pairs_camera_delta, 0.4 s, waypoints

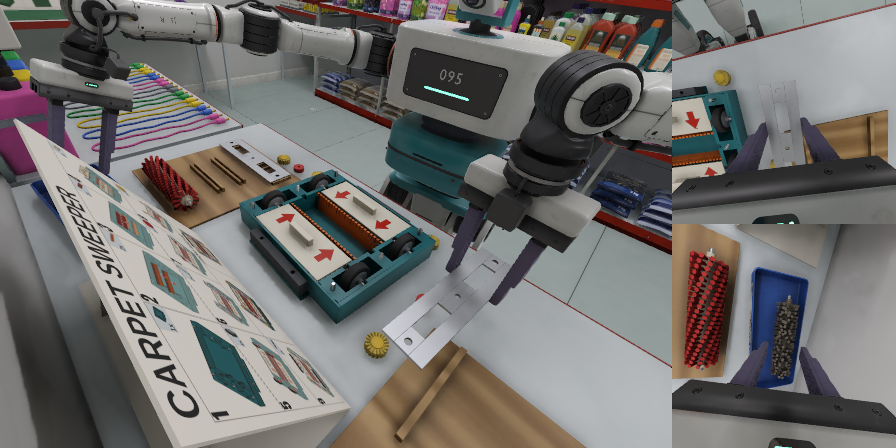R -474 -109 571, -33 88 35, -56 11 -82, 58. L 202 78 443, -8 76 64, 64 53 -55, 61. Base. Camera 428, 8 -76 -65

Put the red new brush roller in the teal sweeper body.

R: position x=+100 y=-42 z=+50 rotation rx=+15.9 ry=+14.5 rz=-7.2 | L: position x=+0 y=-1 z=-1 rotation rx=+0.0 ry=-0.1 rz=+0.0 grip=-10 | base forward=+0 left=+0 turn_left=+0.0
